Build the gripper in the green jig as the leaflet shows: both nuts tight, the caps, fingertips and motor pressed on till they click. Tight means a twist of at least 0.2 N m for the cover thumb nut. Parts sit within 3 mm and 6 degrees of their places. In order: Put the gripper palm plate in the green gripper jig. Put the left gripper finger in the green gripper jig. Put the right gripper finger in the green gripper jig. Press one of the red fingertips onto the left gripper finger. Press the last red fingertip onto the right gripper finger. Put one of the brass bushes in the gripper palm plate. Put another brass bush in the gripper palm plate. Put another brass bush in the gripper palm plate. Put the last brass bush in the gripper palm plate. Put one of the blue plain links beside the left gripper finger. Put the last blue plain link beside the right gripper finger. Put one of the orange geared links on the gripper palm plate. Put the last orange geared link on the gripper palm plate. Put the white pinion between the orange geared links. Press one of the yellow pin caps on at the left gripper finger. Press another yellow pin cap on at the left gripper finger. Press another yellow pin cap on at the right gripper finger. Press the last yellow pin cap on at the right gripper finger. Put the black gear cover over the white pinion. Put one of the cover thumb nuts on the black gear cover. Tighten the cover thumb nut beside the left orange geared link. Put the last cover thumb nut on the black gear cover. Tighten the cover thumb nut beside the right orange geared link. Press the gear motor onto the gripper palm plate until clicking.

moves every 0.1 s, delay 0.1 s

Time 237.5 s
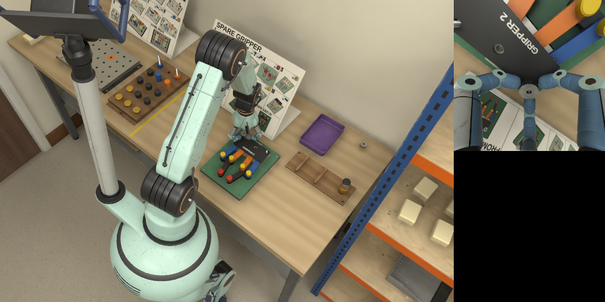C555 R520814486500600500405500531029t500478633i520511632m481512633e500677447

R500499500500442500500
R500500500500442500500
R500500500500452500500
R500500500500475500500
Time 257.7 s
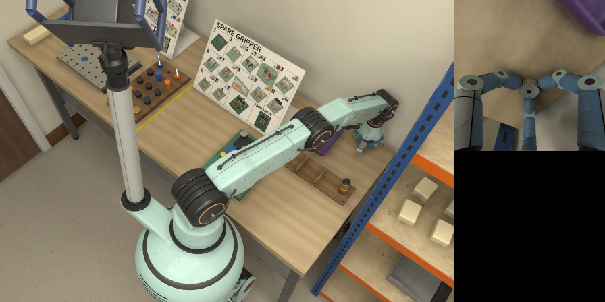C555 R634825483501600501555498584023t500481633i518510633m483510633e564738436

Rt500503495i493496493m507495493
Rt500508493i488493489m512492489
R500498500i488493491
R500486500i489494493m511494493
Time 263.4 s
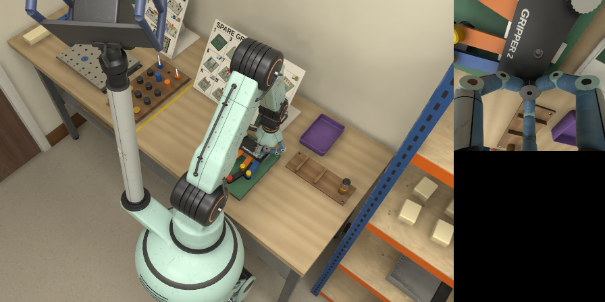C555 R540815469500600500578500563020t500482631i516509631m485509631e521673436

R501501501499555500500
R501501500500554499500
R501501500500556499500
R500501500500556500500
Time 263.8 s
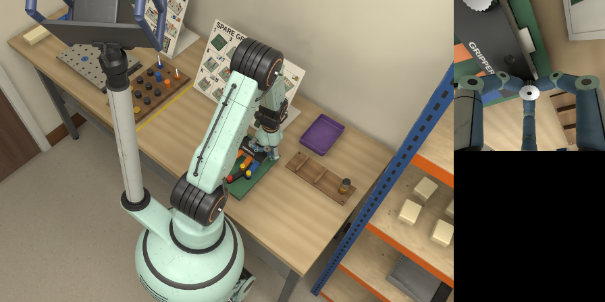C555 R540815469500600500599500485020t500482631i516509631m484509631e521674436

R500501500500555500500
R501501500500555499500
R501501500500554499500
R500501500500554500500
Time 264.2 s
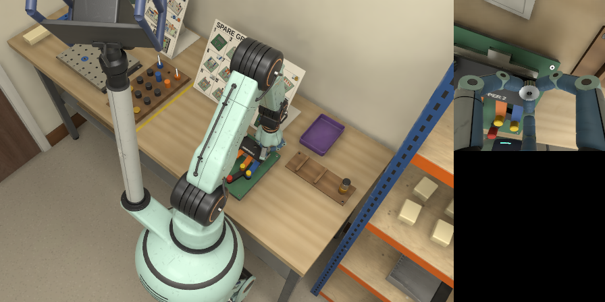C555 R540815469501600500556500417020t500482631i516509631m484509631e521674436

R501501500500555500500
R501501500500551500500
R500501500500533500500
hold
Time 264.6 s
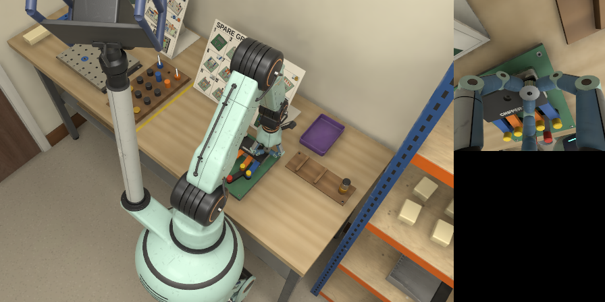C555 R540815469500600500484500401020t500482630i516509631m484509631e521674436

hold
hold
Rt500503498i495497498m505497497
Rt500499500i499500500m501500500
Rt500498500i502501500m498501500
Rt500498500
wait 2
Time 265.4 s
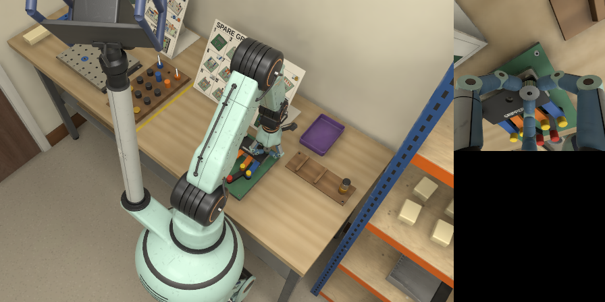C555 R540815469500600500480500402024t500480631i518510631m482510631e521674436

R500501500500487500500
R500500500500464500500
R500500500500449500500
R500499500500443500500
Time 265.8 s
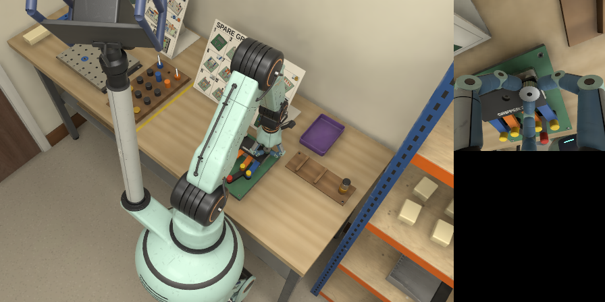C555 R540815469500600500504500400025t500479631i518510631m482510631e521674436

R500499500500443501500
R500500500500443501500
R501500500500443500500
R500500500500443500500
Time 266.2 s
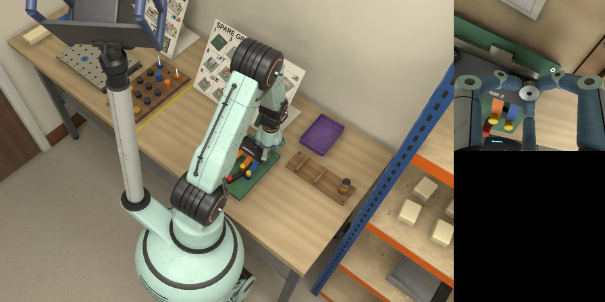C555 R540815469500600500579500438025t500479631i518510631m482510631e521674436

R500499500500442501500
R500499500500442501500
R500500500500442500500
R500500500500443500500
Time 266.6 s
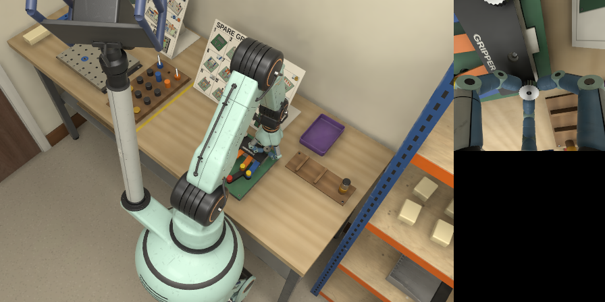C555 R540815469500600500598500520026t500479631i518510631m482510631e521674436

R500499500500443501500
R500499500500443501500
R500500500500442501500
R500500500500443500500
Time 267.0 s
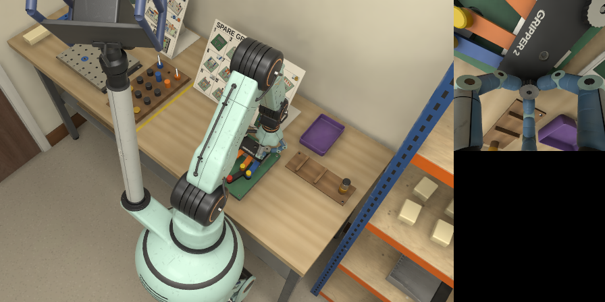C555 R540814469500600500548500588026t500479631i518510631m482510631e521673436

R500500500500444500500
R500499500500442500500
R500499500500442501500
R500500500500443501500
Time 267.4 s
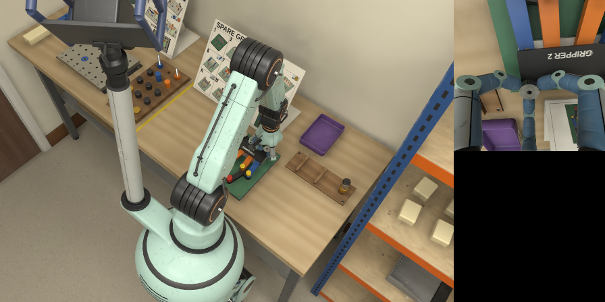C555 R540814469500600500464500593026t500479631i518510631m482510631e521673436

R500500500500443500500
R500499500500442500500
R500499500500443501500
R500500500500443501500
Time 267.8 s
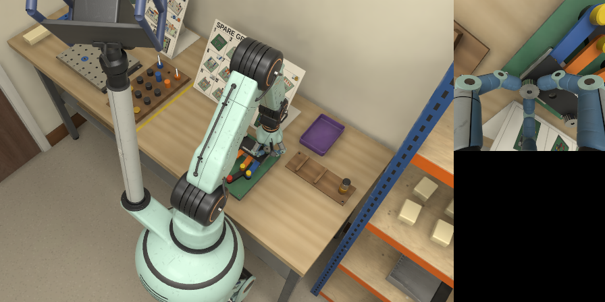C555 R540814469500600500406500533026t500479631i518510631m482510631e521673436

R500500500501443500500
R500499500501444500500
R500499500500456500500t500500501
R500500500500479500500i500500501
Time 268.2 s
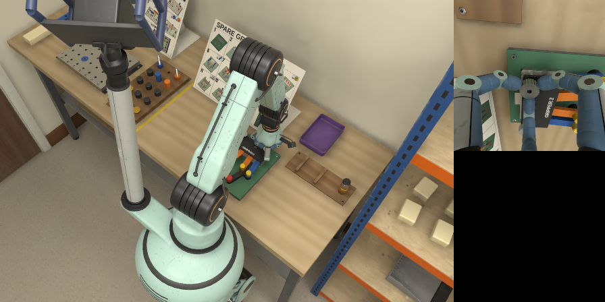C555 R540814469500600500414500449026t500479631i518510631m482510631e521673436

Rm500501500
hold
Rt500499500i501500500m499501501
Rt500504501i496498501m503498501
Rm503498501
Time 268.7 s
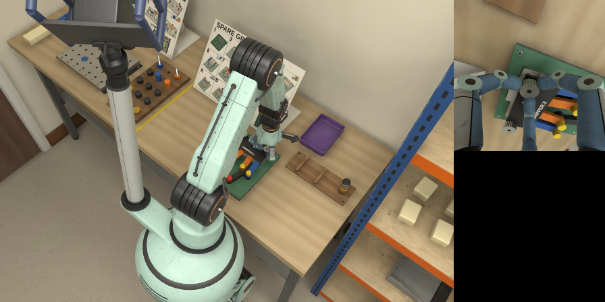C555 R540814469500600500425500434026t500479632i518510632m482511631e521673436

R500501500t500504501m504498501
Rt500501499i498499498m502499499
R500501500t500504496i493496494m507496495
Rt500508494i489493491m511493491
R500501500500513500500i488493492m512493492
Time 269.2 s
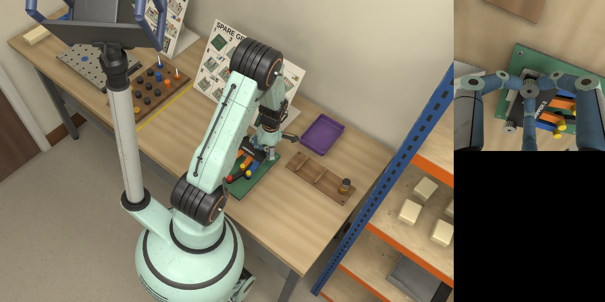C555 R540814469500600500425500434022t500481632i516510632m484510633e521673436

R500500500500536500500t500505497i492495495m507496495
R500500500500552500500
R500500500500556500500t500506497i491495495m508495495
R500500500499557500500t500507497i490494494m510494494
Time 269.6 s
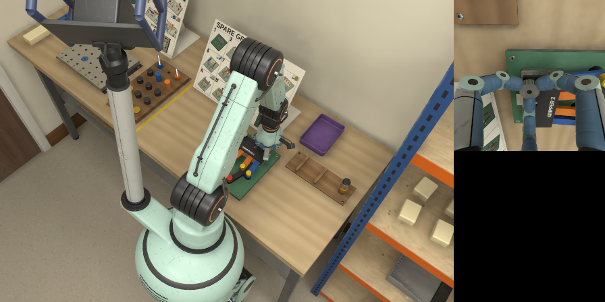C555 R540814469500600500403500475021t500482631i516509631m484509632e521673436

R500500500499558500500t500508496i488494493m511493493
R500500500500557499500
R500500500500558499500
R500500500500557500500i489493493
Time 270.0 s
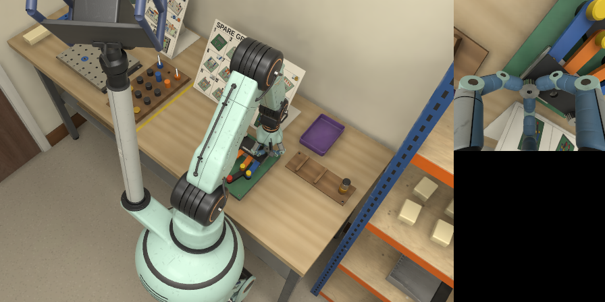C555 R540814469500600500418500558020t500482632i516509632m484509632e521673436

R500500500500557500500
R500500500500557500500
R500500500500557500500
R500500500500556500500
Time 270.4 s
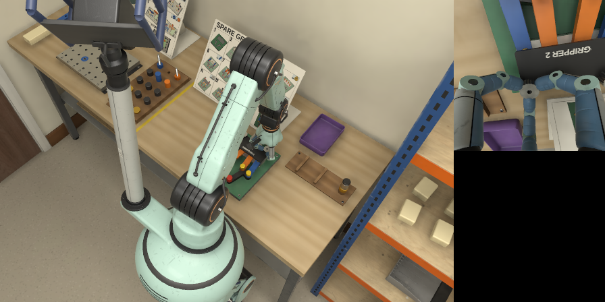C555 R540814469500600500492500600020t500482632i516509632m484509632e521673436

R500500500500557499500
R500500500500557499500
R500500500500557500500
R500500500500557500500
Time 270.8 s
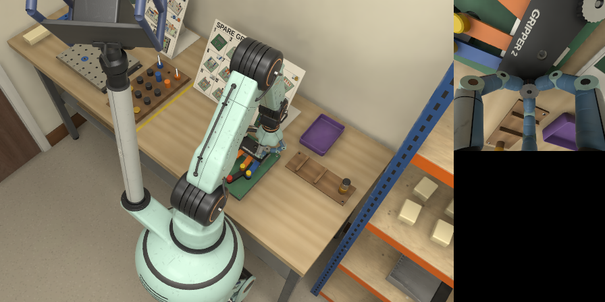C555 R540814469500600500570500571020t500482632i516508632m485509632e521673436

R500500500500557499500
R500500500500557499500
R500500500500557500500
R500500500500557500500
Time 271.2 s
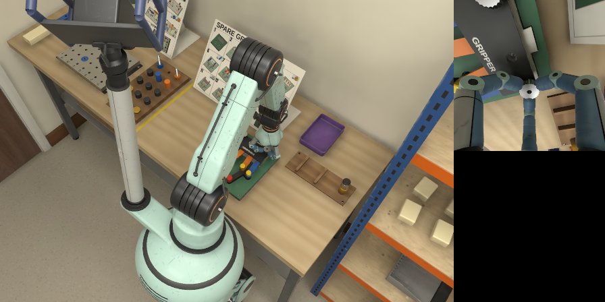C555 R540814469500600500600500493020t500482632i516508632m485509632e521673436

R500500500500558499500
R500500500500557499500
R500500500500558500500
R500500500500558500500
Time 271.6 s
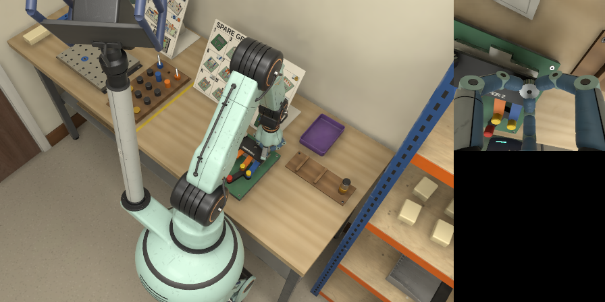C555 R540814469500600500559500420020t500482632i516508632m485509632e521673436

R500500500499557500500
R500500500499543500500
R500500500500521499500
hold
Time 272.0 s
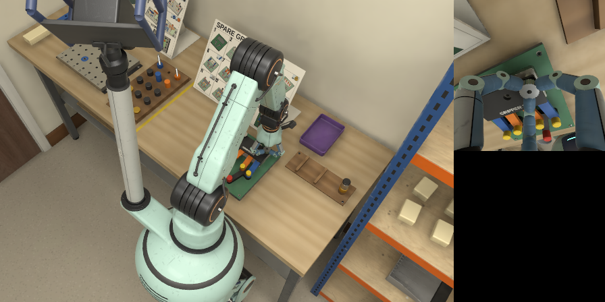C555 R540814469500600500484500401020t500482632i516508632m484509632e521673436

Rt500505497i492497496m506495495
hold
Rt500503499i496498498m504497498
Rt500501500i500499500m501500500
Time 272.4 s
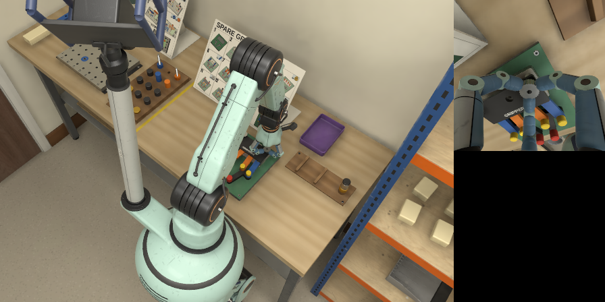C555 R540814469501600500479500402021t500482632i516509632m484509632e521673436

R500500500t500498500i502500500m499501500
Rt500497500i503501500m498502500
hold
hold
R500500500500487501500
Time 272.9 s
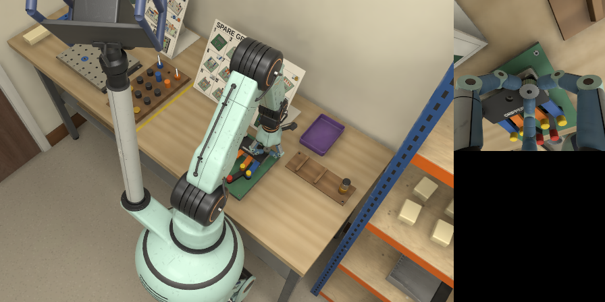C555 R540814469501600500480500402026t500479632i518510632m482511632e521673436

R500500500500464501500m499500500
R500500500500449500500t500499500i500501500
R500500500500444500500
R500500500500442500500
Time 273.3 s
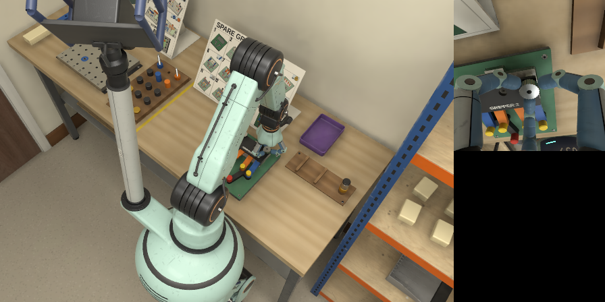C555 R540814469500600500525500403028t500478632i519510632m481511632e521673436

R500500500500442501500
R500500500500443501500
R501500500500443501500
R500500500500442500500
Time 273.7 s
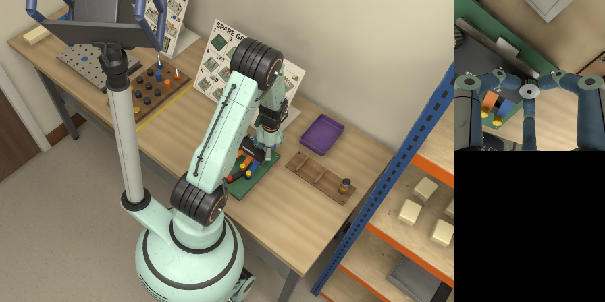C555 R540814469500600500590500456028t500478632i519511632m481511632e521673436

R500500500501442500500
R500500500500442501500
R500500500500442501500
R500500500500442501500
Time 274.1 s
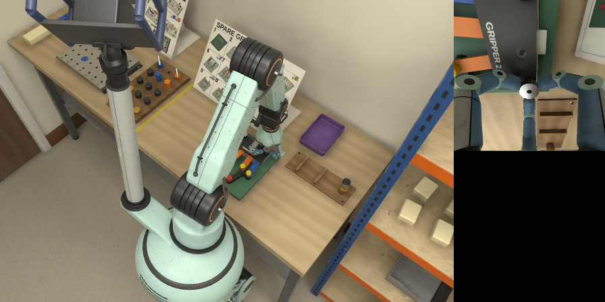C555 R540814469500600500591500541028t500478632i519511632m481511632e521673436

R500499500500443500500
R500500500500443500500
R500500500500443500500
R500500500500443501500
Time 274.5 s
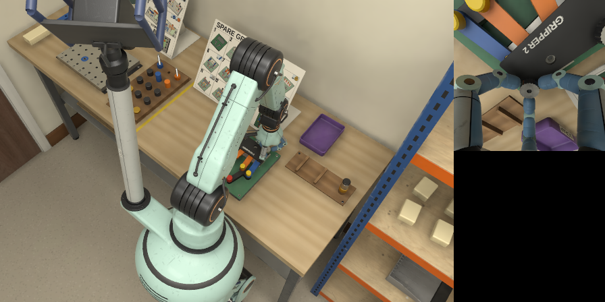C555 R540814469500600500526500596028t500478632i519511632m481511632e521673436

R500500500500443501500
R500500500500443500500
R500500500500442500500
R500500500500442500500
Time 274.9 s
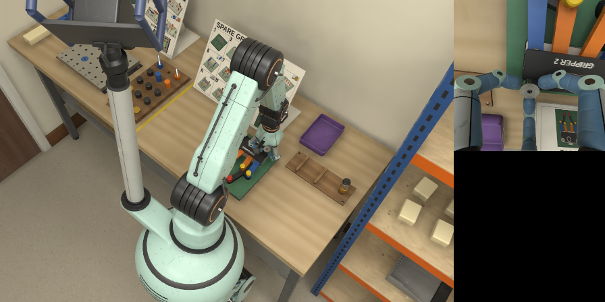C555 R540814469500600500444500583028t500478632i519511632m481511632e521673436

R500500500500443500500
R500500500500442501500
R500500500500443501500
R500500500500443500500
